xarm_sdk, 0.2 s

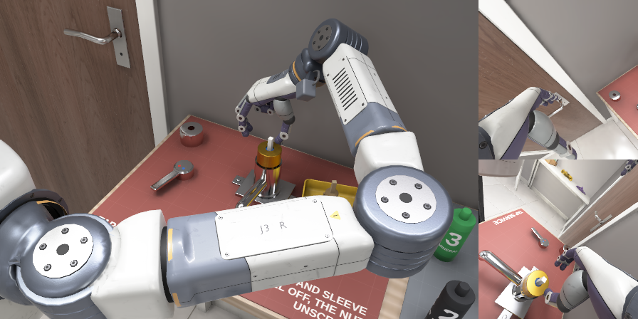R 521 -240 974, 0 0 -100, -6 100 0, 51, tips 22 16 122, 24 82 125, 6 82 125, -10 40 66, -21 39 60. L 455 143 1215, 0 0 -100, -100 0 0, 96, tips 15 12 123, 21 -106 124, 4 -106 125, -13 -107 122, -28 -104 102. Camera -85 -478 1487, 67 32 -67, 45 -89 3
right.set_servo_cartesian([521.5, -239.9, 974.3, -179.8, -0.1, -176.4])
right.set_gripper_position(455)
right.move_thumb(21.9, 15.9, 122.1)
right.move_index(24.1, 82.2, 125.3)
right.move_middle(6.4, 82.3, 125.2)
right.move_ring(-9.9, 39.8, 65.8)
right.move_little(-21.3, 39.1, 59.6)
left.set_servo_cartesian([455.2, 143.4, 1215.1, 179.8, -0.1, -90.0])
left.set_gripper_position(850)
left.move_thumb(15.1, 12.0, 123.1)
left.move_index(21.1, -105.7, 124.2)
left.move_middle(4.0, -106.2, 125.3)
left.move_ring(-12.5, -106.9, 121.6)
left.move_little(-28.1, -104.4, 102.2)

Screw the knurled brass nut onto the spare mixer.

right.set_servo_cartesian([492.8, -263.9, 981.1, -179.8, 0.0, -174.2])
right.set_gripper_position(340)
right.move_thumb(27.2, 29.3, 119.0)
right.move_index(24.1, 82.4, 125.3)
right.move_middle(6.3, 82.4, 125.2)
right.move_ring(-9.9, 39.9, 66.0)
right.move_little(-20.7, 39.1, 59.0)
left.set_servo_cartesian([451.5, 141.8, 1216.9, 180.0, 0.0, -90.0])
